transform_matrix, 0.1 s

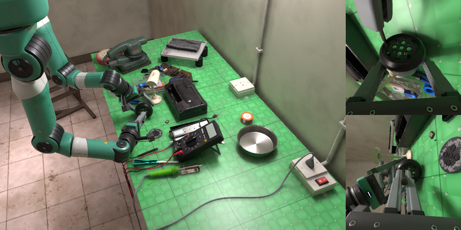R 298 -59 71, 54 82 -21, -9 -19 -98, 5. L 323 33 35, 48 16 -86, -87 24 -44, 69. Base. Camera 138 -986 923, 22 70 -68, 94 -34 -5
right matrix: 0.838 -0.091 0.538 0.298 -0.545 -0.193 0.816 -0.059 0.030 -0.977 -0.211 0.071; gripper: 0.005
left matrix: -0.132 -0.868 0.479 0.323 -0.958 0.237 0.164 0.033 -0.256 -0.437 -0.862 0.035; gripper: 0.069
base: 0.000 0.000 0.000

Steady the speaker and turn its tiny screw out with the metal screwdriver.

right matrix: 0.585 -0.644 0.492 0.298 -0.589 0.079 0.804 -0.060 -0.557 -0.761 -0.333 0.074; gripper: 0.000
left matrix: -0.139 -0.871 0.470 0.321 -0.956 0.241 0.165 0.033 -0.257 -0.427 -0.867 0.031; gripper: 0.060
